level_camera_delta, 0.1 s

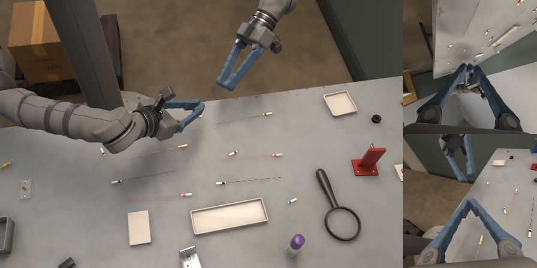R -10 821 578, 66 48 58, 66 0 -75, 0. L 65 803 642, -52 50 -69, 47 -51 -72, 18. Camera 926, 0 85 52, 100 0 0

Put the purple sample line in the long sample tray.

R500500500 L503499504500500500500
